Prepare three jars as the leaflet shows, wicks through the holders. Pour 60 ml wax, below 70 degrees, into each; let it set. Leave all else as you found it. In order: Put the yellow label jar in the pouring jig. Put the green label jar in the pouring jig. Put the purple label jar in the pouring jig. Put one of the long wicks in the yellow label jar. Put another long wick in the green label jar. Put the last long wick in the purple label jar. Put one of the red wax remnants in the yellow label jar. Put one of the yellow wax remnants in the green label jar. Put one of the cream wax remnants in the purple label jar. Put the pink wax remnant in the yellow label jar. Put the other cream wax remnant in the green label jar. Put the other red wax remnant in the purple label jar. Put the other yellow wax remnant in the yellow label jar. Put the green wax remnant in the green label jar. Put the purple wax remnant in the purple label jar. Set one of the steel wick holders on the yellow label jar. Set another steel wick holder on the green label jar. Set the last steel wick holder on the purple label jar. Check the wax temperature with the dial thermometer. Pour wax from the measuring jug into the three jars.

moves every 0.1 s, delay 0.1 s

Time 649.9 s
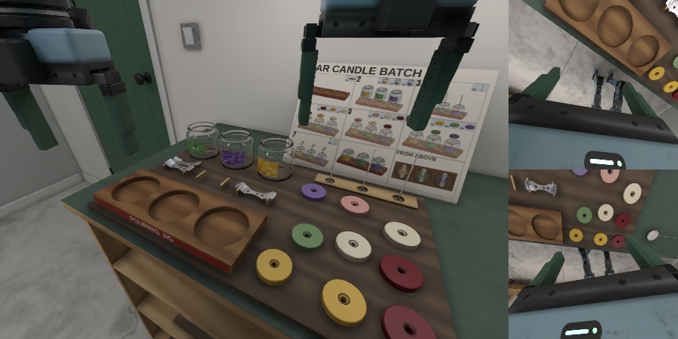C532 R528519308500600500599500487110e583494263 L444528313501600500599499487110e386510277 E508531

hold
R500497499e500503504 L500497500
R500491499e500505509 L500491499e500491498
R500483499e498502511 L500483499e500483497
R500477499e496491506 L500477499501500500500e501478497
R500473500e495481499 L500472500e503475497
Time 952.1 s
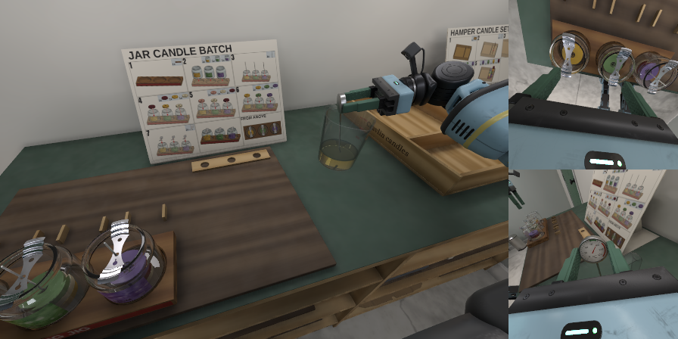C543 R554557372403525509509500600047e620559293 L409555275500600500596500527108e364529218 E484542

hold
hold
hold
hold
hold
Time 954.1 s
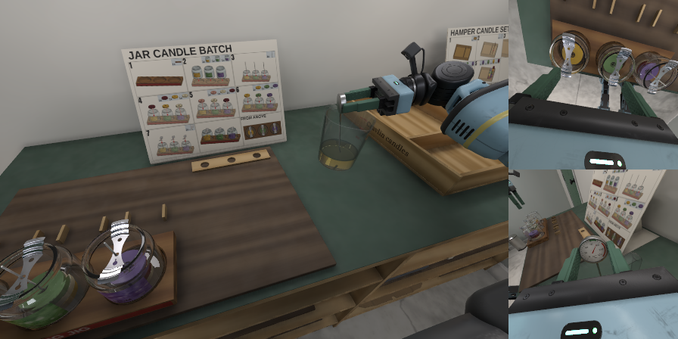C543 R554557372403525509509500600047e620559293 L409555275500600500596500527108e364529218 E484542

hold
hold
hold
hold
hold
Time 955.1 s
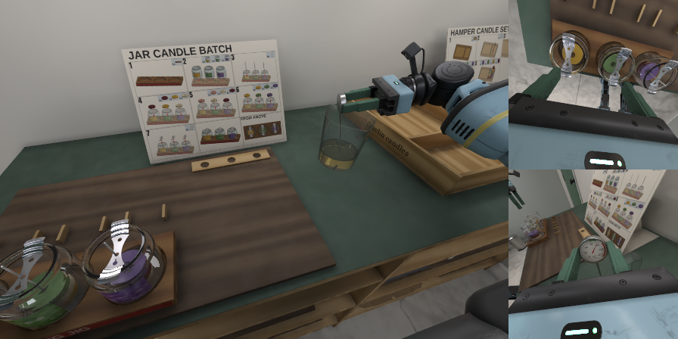C543 R554557372403525509509500600047e620559293 L409555275500600500596500527108e364529218 E484542

hold
hold
hold
hold
hold
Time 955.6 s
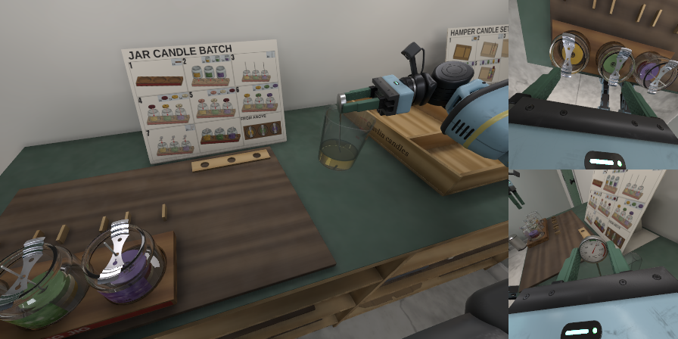C543 R554557372403525509509500600047e620559293 L409555275500600500596500527108e364529218 E484542

hold
hold
hold
hold
hold
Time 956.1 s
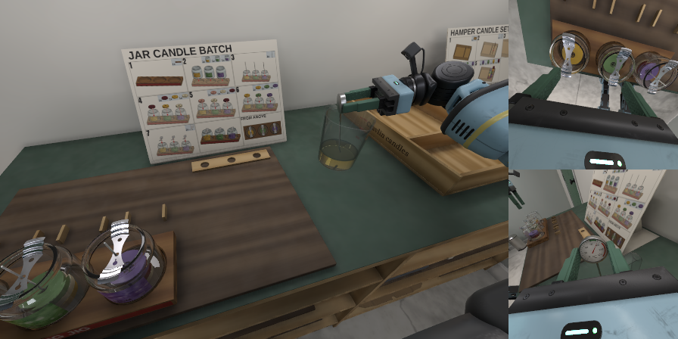C543 R554557372403525509509500600047e620559293 L409555275500600500596500527108e364529218 E484542

hold
hold
hold
hold
hold
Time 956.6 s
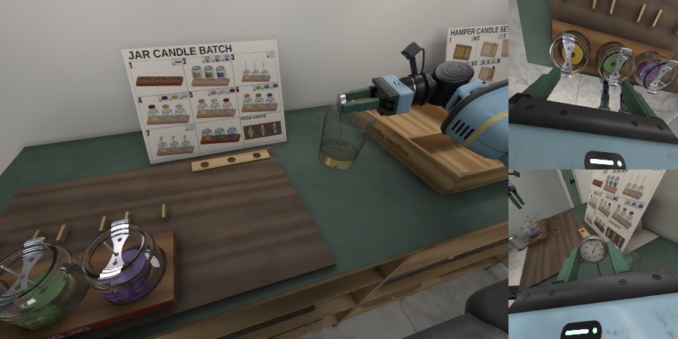C543 R554557372403525509509500600047e620559293 L409555275500600500596500527108e364529218 E484542

hold
hold
hold
hold
hold
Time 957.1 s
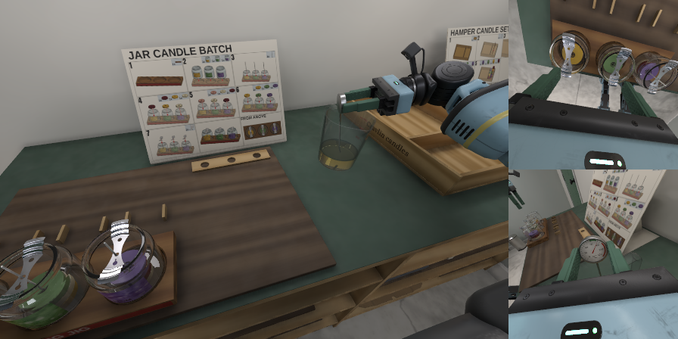C543 R554557372403525509509500600047e620559293 L409555275500600500596500527108e364529218 E484542

hold
hold
hold
hold
hold
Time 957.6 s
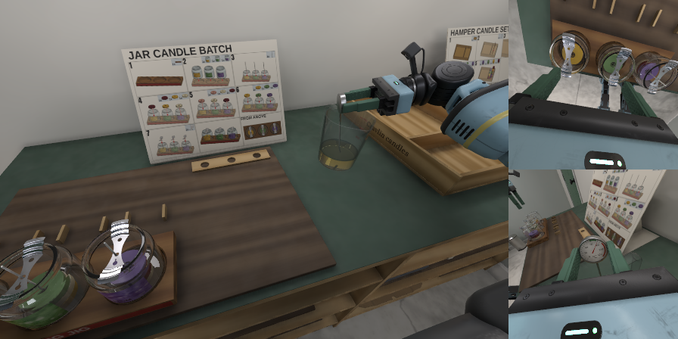C543 R554557372403525509509500600047e620559293 L409555275500600500596500527108e364529218 E484542

hold
hold
hold
hold
hold
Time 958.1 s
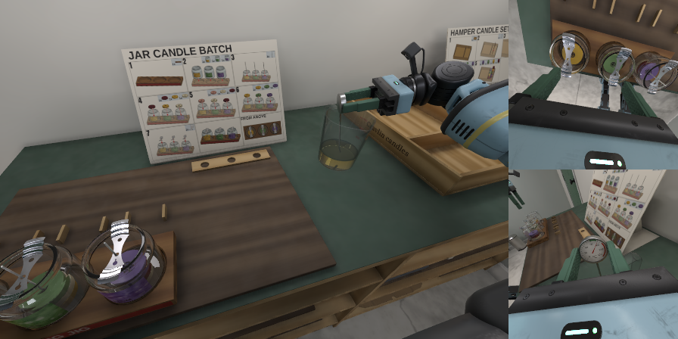C543 R554557372403525509509500600047e620559293 L409555275500600500596500527108e364529218 E484542

hold
hold
hold
hold
hold
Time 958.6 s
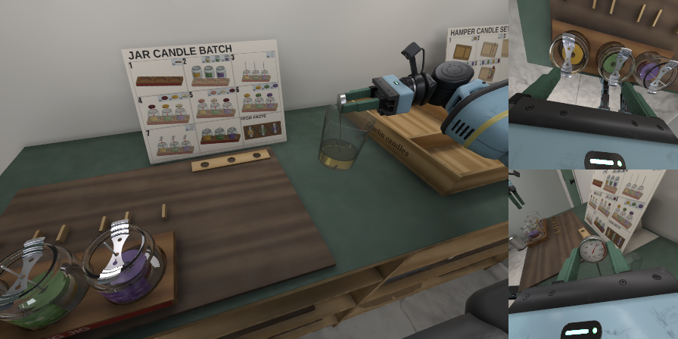C543 R554557372403525509509500600047e620559293 L409555275500600500596500527108e364529218 E484542

hold
hold
hold
hold
hold
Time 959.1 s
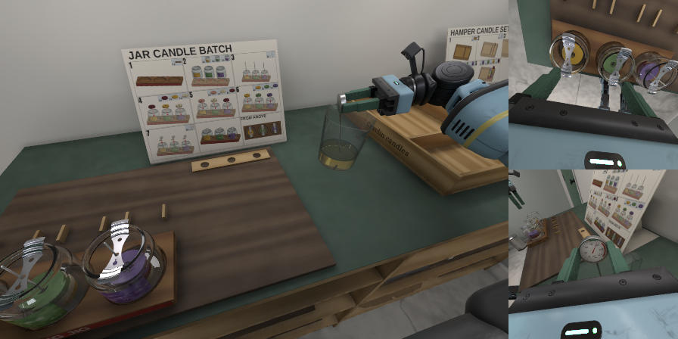C543 R554557372403525509509500600047e620559293 L409555275500600500596500527108e364529218 E484542

hold
hold
hold
hold
hold
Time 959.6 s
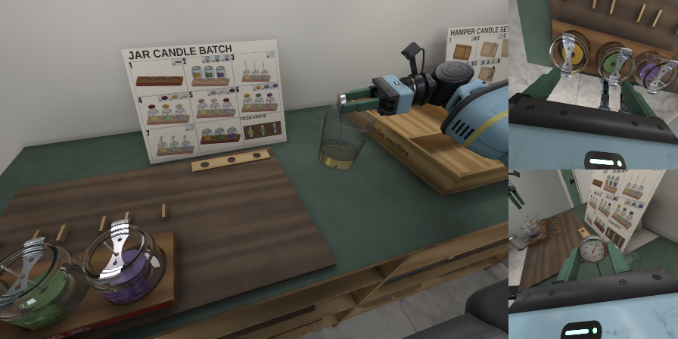C543 R554557372403525509509500600047e620559293 L409555275500600500596500527108e364529218 E484542

hold
hold
hold
hold
hold
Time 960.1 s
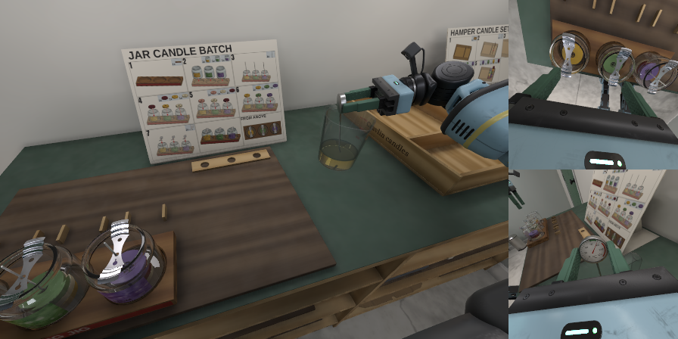C543 R554557372403525509509500600047e620559293 L409555275500600500596500527108e364529218 E484542

hold
hold
hold
hold
hold
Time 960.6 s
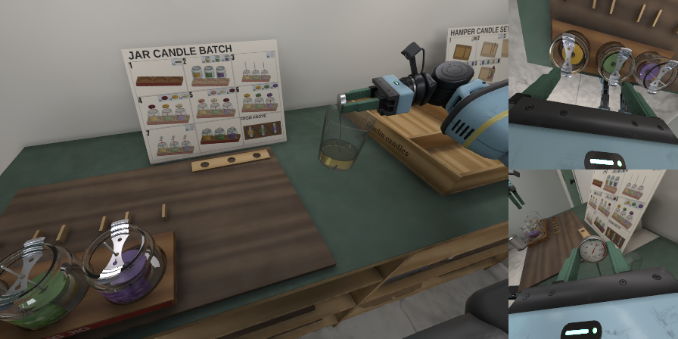C543 R554557372403525509509500600047e620559293 L409555275500600500596500527108e364529218 E484542

hold
hold
hold
hold
hold
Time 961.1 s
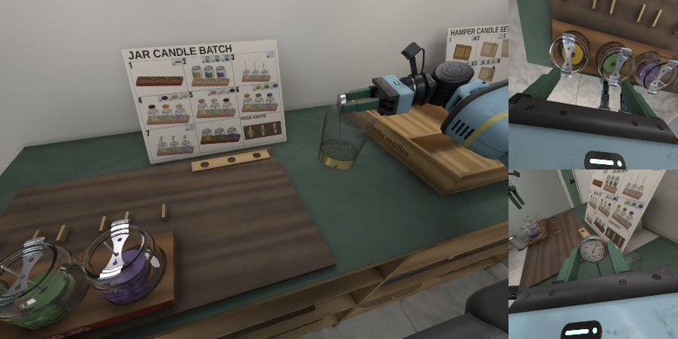C543 R554557372403525509509500600047e620559293 L409555275500600500596500527108e364529218 E484542

hold
hold
hold
hold
hold
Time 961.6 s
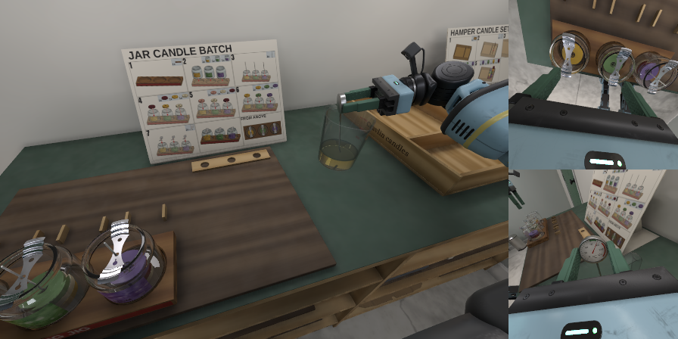C543 R554557372403525509509500600047e620559293 L409555275500600500596500527108e364529218 E484542

hold
hold
hold
hold
hold
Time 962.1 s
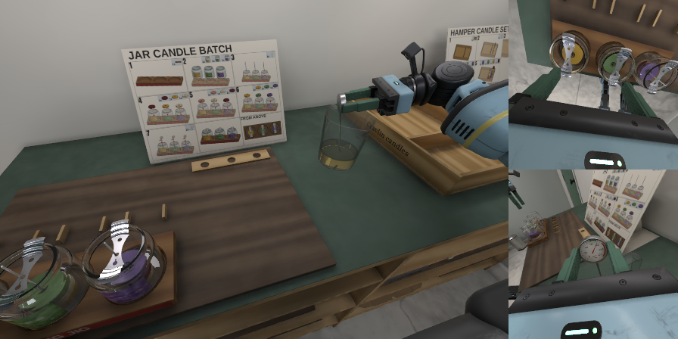C543 R554557372403525509509500600047e620559293 L409555275500600500596500527108e364529218 E484542

hold
hold
hold
hold
hold
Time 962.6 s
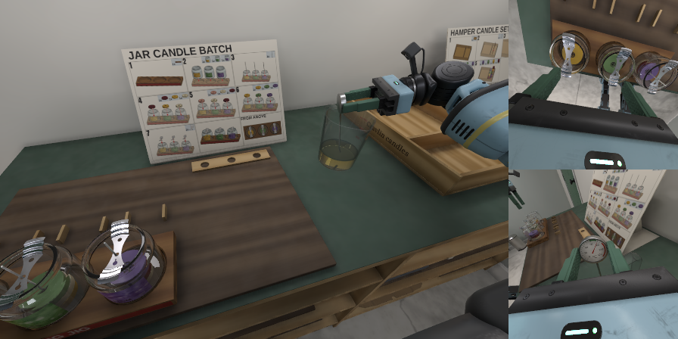C543 R554557372403525509509500600047e620559293 L409555275500600500596500527108e364529218 E484542

hold
hold
hold
hold
hold
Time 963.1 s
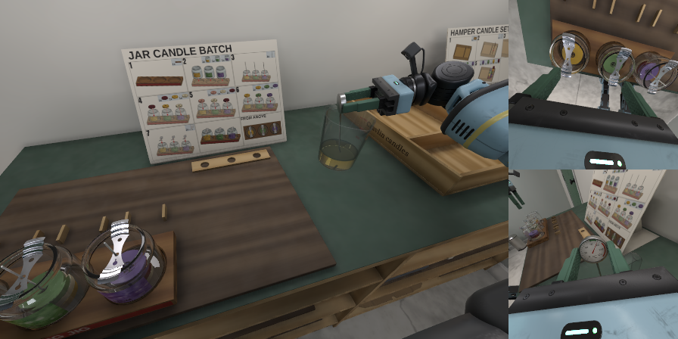C543 R554557372403525509509500600047e620559293 L409555275500600500596500527108e364529218 E484542

hold
hold
hold
hold
hold
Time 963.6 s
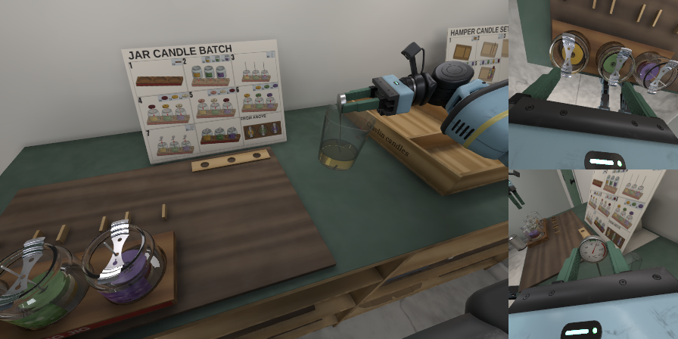C543 R554557372403525509509500600047e620559293 L409555275500600500596500527108e364529218 E484542

hold
hold
hold
hold
hold
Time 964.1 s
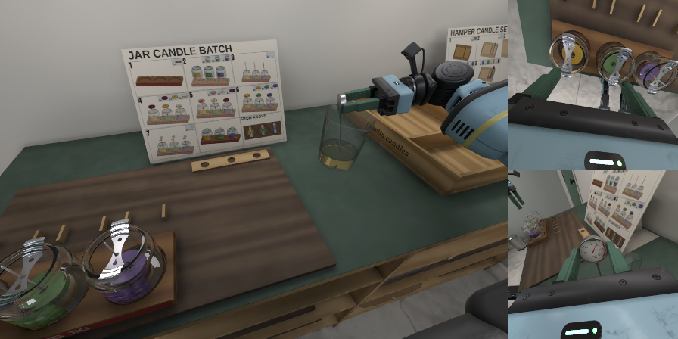C543 R554557372403525509509500600047e620559293 L409555275500600500596500527108e364529218 E484542

hold
hold
hold
hold
hold
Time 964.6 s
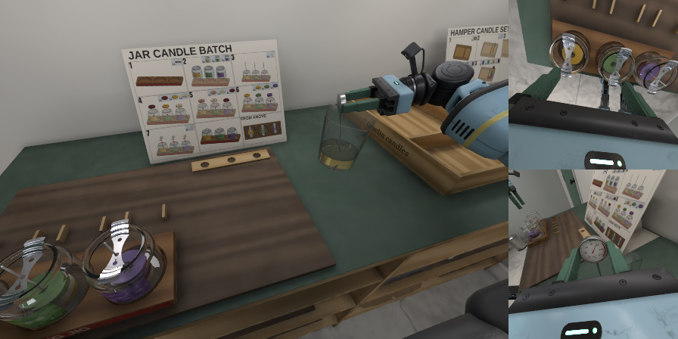C543 R554557372403525509509500600047e620559293 L409555275500600500596500527108e364529218 E484542

hold
hold
hold
hold
hold
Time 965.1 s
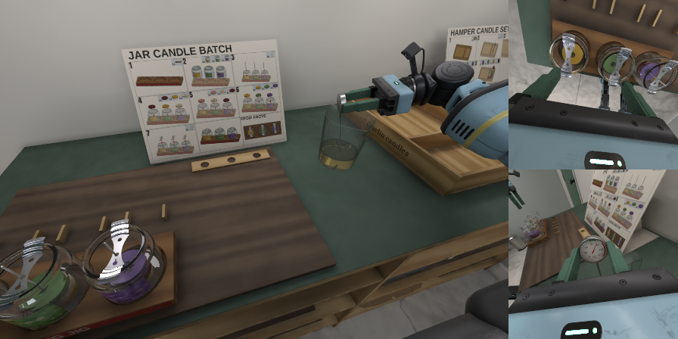C543 R554557372403525509509500600047e620559293 L409555275500600500596500527108e364529218 E484542

hold
hold
hold
hold
hold
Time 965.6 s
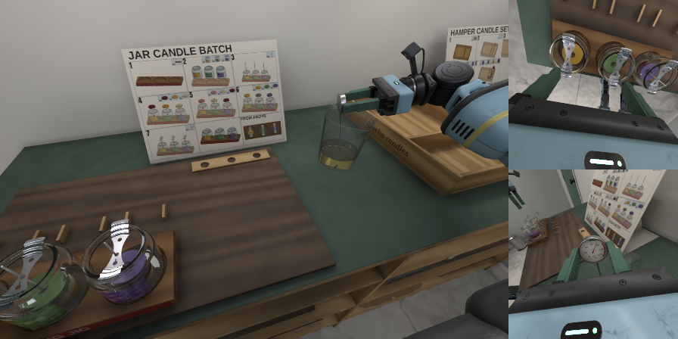C543 R554557372403525509509500600047e620559293 L409555275500600500596500527108e364529218 E484542

hold
hold
hold
hold
hold
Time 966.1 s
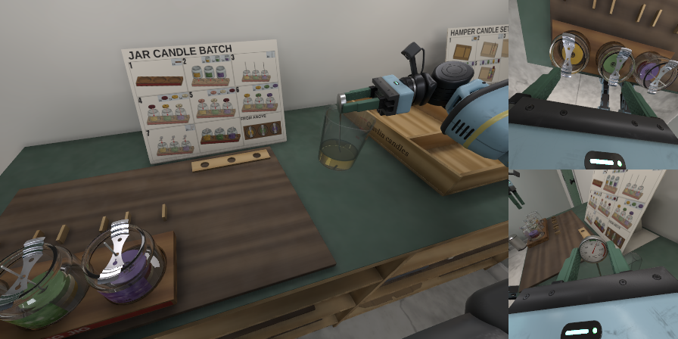C543 R554557372403525509509500600047e620559293 L409555275500600500596500527108e364529218 E484542

hold
hold
hold
hold
hold
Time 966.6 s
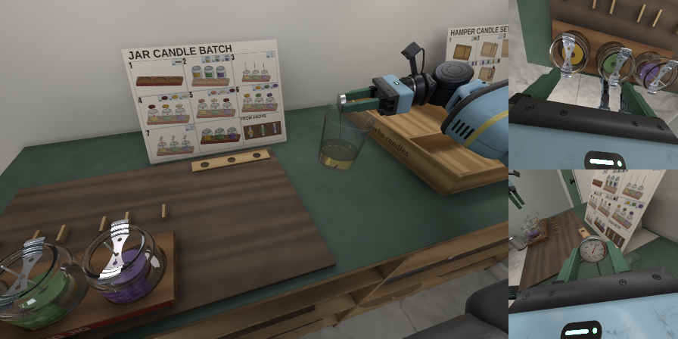C543 R554557372403525509509500600047e620559293 L409555275500600500596500527108e364529218 E484542

hold
hold
hold
hold
hold
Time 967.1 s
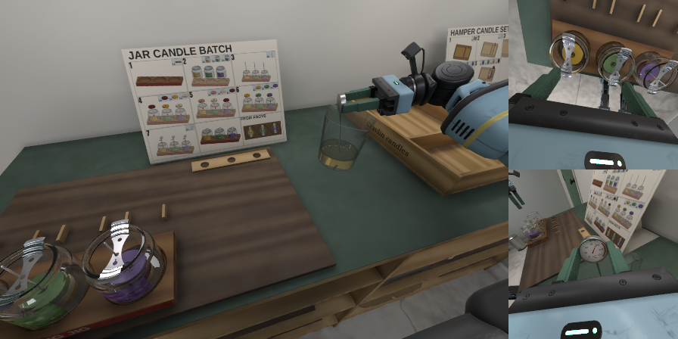C543 R554557372403525509509500600047e620559293 L409555275500600500596500527108e364529218 E484542

hold
hold
hold
hold
hold
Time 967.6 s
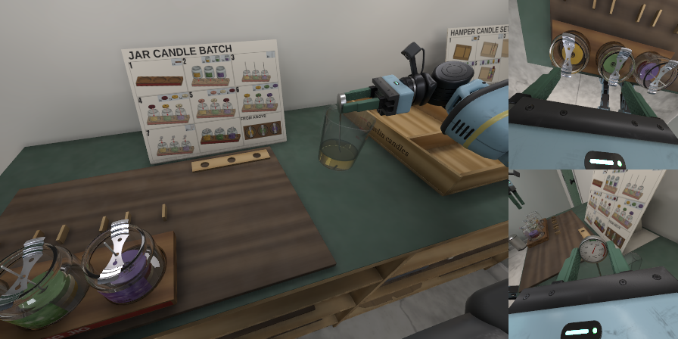C543 R554557372403525509509500600047e620559293 L409555275500600500596500527108e364529218 E484542

hold
hold
hold
hold
hold
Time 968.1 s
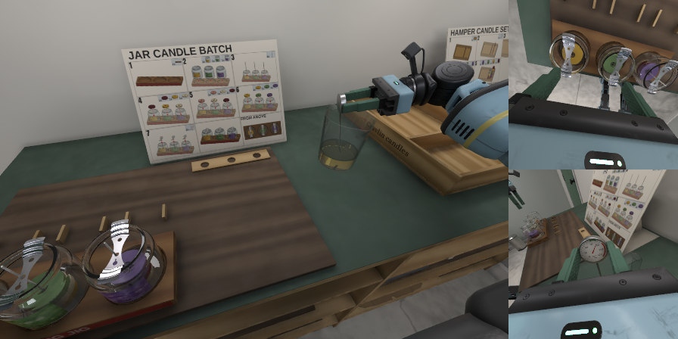C543 R554557372403525509509500600047e620559293 L409555275500600500596500527108e364529218 E484542

hold
hold
hold
hold
hold
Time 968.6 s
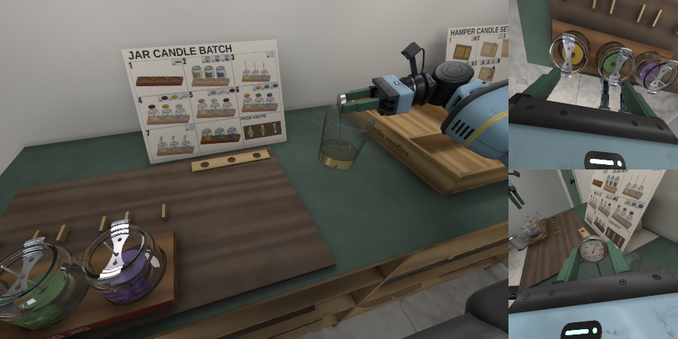C543 R554557372403525509509500600047e620559293 L409555275500600500596500527108e364529218 E484542

hold
hold
hold
hold
hold
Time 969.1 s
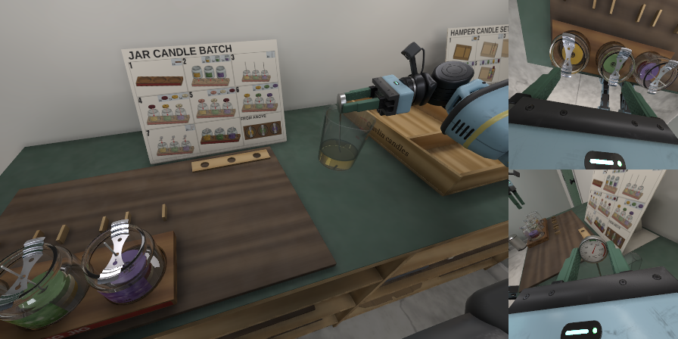C543 R554557372403525509509500600047e620559293 L409555275500600500596500527108e364529218 E484542

hold
hold
hold
hold
hold
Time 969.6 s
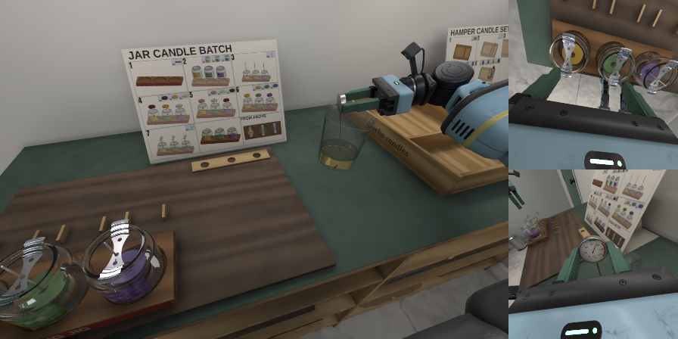C543 R554557372403525509509500600047e620559293 L409555275500600500596500527108e364529218 E484542

hold
hold
hold
hold
hold
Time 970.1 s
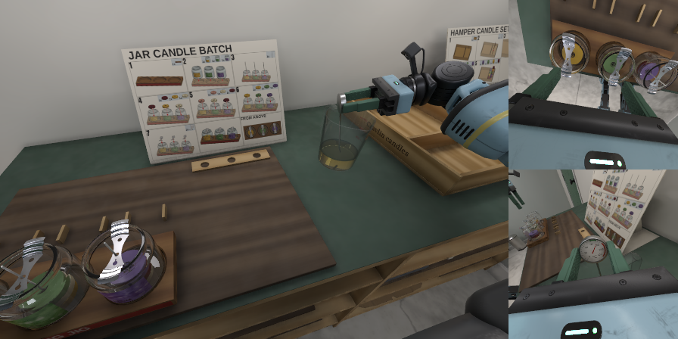C543 R554557372403525509509500600047e620559293 L409555275500600500596500527108e364529218 E484542

hold
hold
hold
hold
hold
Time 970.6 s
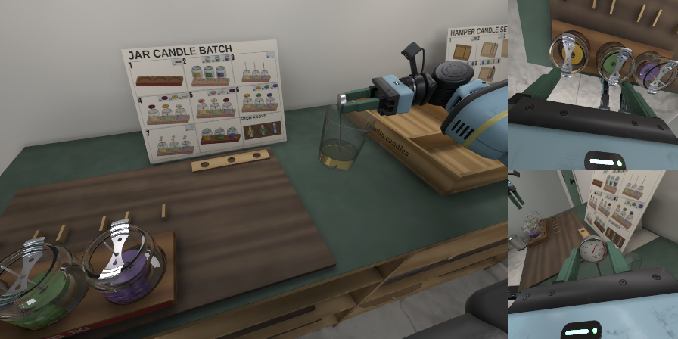C543 R554557372403525509509500600047e620559293 L409555275500600500596500527108e364529218 E484542

hold
hold
hold
hold
hold
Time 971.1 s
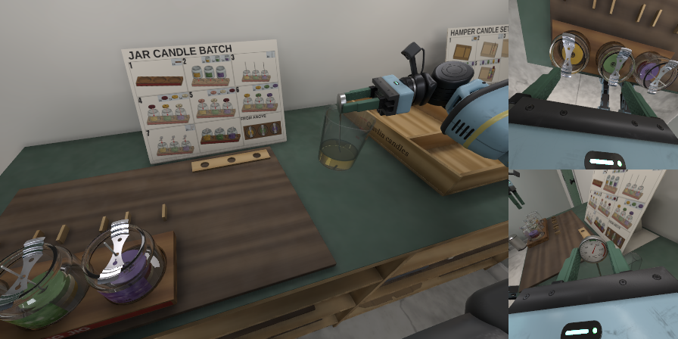C543 R554557372403525509509500600047e620559293 L409555275500600500596500527108e364529218 E484542

hold
hold
hold
hold
hold
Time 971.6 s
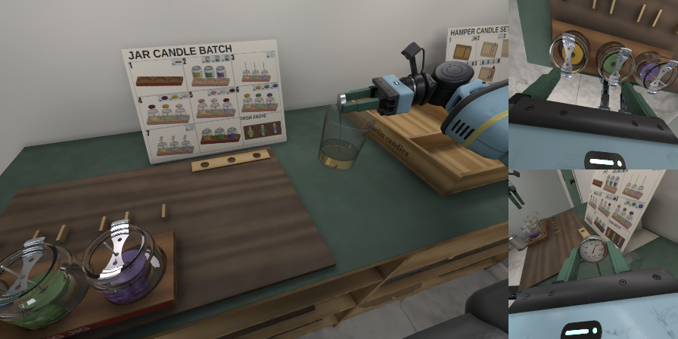C543 R554557372403525509509500600047e620559293 L409555275500600500596500527108e364529218 E484542

hold
hold
hold
hold
hold
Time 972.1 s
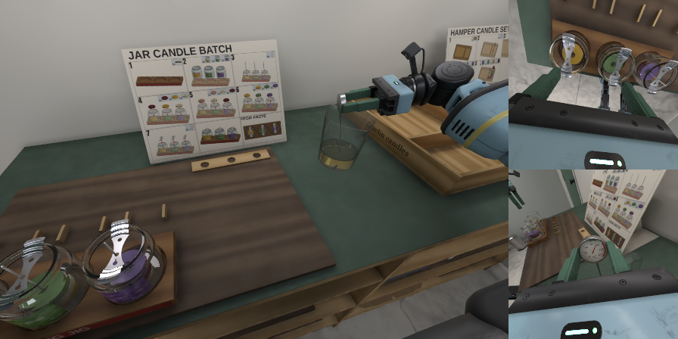C543 R554557372403525509509500600047e620559293 L409555275500600500596500527108e364529218 E484542

hold
hold
hold
hold
hold
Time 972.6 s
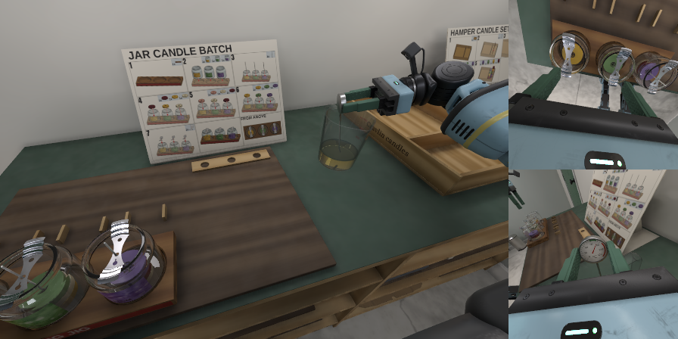C543 R554557372403525509509500600047e620559293 L409555275500600500596500527108e364529218 E484542

hold
hold
hold
hold
hold
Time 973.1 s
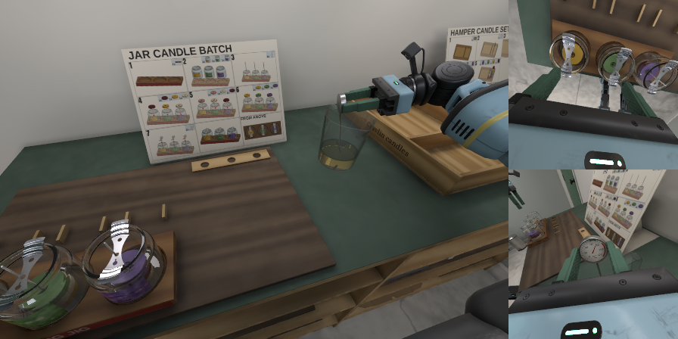C543 R554557372403525509509500600047e620559293 L409555275500600500596500527108e364529218 E484542

hold
hold
hold
hold
hold
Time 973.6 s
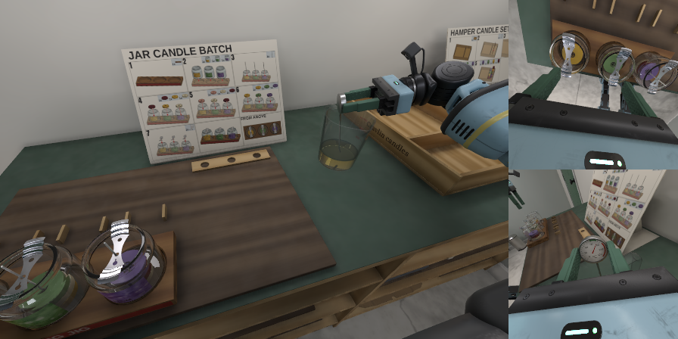C543 R554557372403525509509500600047e620559293 L409555275500600500596500527108e364529218 E484542

hold
hold
hold
hold
hold
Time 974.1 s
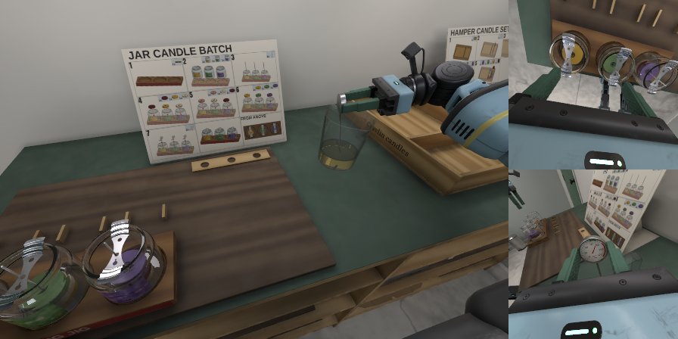C543 R554557372403525509509500600047e620559293 L409555275500600500596500527108e364529218 E484542

hold
hold
hold
hold
hold
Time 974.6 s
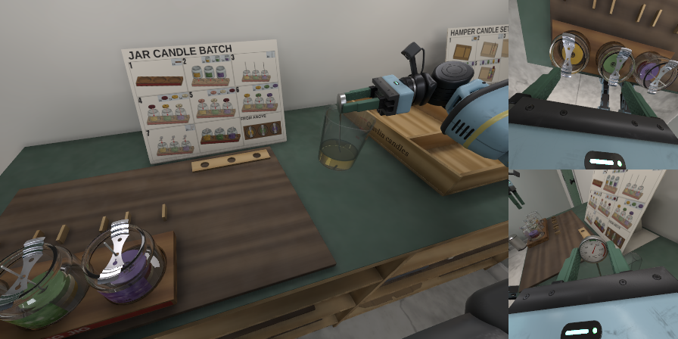C543 R554557372403525509509500600047e620559293 L409555275500600500596500527108e364529218 E484542

hold
hold
hold
hold
hold
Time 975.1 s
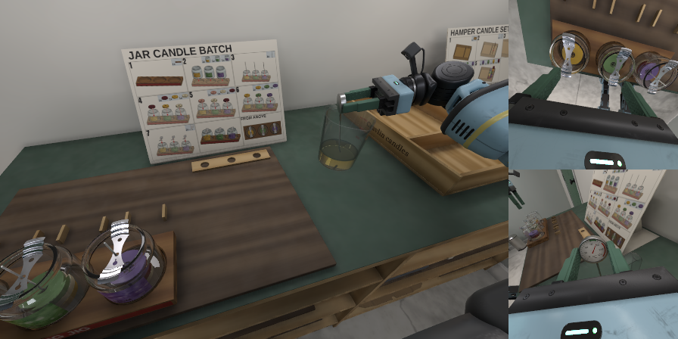C543 R554557372403525509509500600047e620559293 L409555275500600500596500527108e364529218 E484542

hold
hold
hold
hold
hold
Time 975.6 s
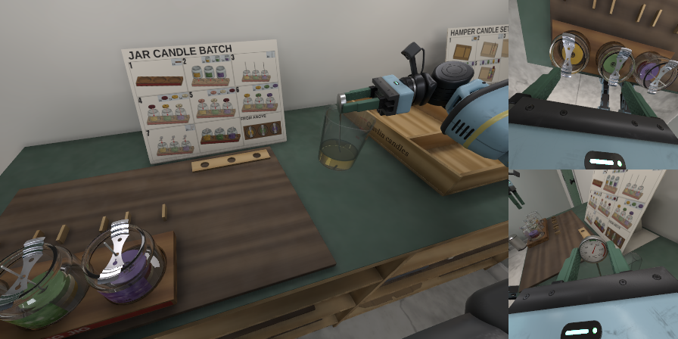C543 R554557372403525509509500600047e620559293 L409555275500600500596500527108e364529218 E484542

hold
hold
hold
hold
hold
